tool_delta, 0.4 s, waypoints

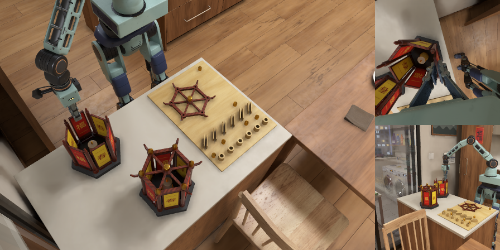R -368 985 637, 0 100 0, -62 0 79, 6. Base. Camera 1190, 4 85 52, 100 -4 0

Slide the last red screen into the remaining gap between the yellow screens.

R500499517500500500494 B500500500
